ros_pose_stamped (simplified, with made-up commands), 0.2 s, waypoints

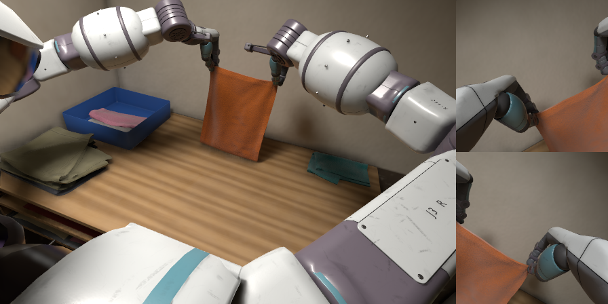R 897 -114 367, 37 8 -93, 93 3 37, 0, tips 21 56 152, 30 70 154, 6 57 153. L 898 120 372, 37 -8 -93, -93 3 -37, 0, tips 23 -47 154, 31 -64 155, 7 -59 154. Base. Camera 19 -249 683, 77 24 -58, 36 -93 9
right_pose: {position: {x: 0.8965, y: -0.1139, z: 0.3666}, orientation: {x: 0.679, y: 0.709, z: 0.158, w: 0.107}}
right_gripper: {position: 0.0000}
right_thumb: {thumb_x: 0.0212, thumb_y: 0.0562, thumb_z: 0.1517}
right_index: {index_x: 0.0300, index_y: 0.0703, index_z: 0.1544}
right_middle: {middle_x: 0.0063, middle_y: 0.0573, middle_z: 0.1527}
left_pose: {position: {x: 0.8980, y: 0.1204, z: 0.3724}, orientation: {x: -0.680, y: 0.708, z: -0.160, w: 0.107}}
left_gripper: {position: 0.0000}
left_thumb: {thumb_x: 0.0226, thumb_y: -0.0469, thumb_z: 0.1538}
left_index: {index_x: 0.0308, index_y: -0.0643, index_z: 0.1555}
left_middle: {middle_x: 0.0073, middle_y: -0.0588, middle_z: 0.1536}
base: {forward: 0.0000, left: 0.0000, turn_left: 0.000}

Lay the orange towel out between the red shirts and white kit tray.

right_pose: {position: {x: 0.8785, y: -0.1137, z: 0.3514}, orientation: {x: 0.677, y: 0.712, z: 0.157, w: 0.103}}
right_thumb: {thumb_x: 0.0260, thumb_y: 0.0855, thumb_z: 0.1369}
right_index: {index_x: 0.0289, index_y: 0.0483, index_z: 0.1446}
right_middle: {middle_x: 0.0070, middle_y: 0.0489, middle_z: 0.1477}
left_pose: {position: {x: 0.8804, y: 0.1202, z: 0.3565}, orientation: {x: -0.679, y: 0.709, z: -0.158, w: 0.106}}
left_gripper: {position: 0.0002}
left_thumb: {thumb_x: 0.0257, thumb_y: -0.0840, thumb_z: 0.1365}
left_index: {index_x: 0.0279, index_y: -0.0368, index_z: 0.1426}
left_middle: {middle_x: 0.0071, middle_y: -0.0490, middle_z: 0.1475}
base: {forward: 0.0000, left: -0.0001, turn_left: 0.000}
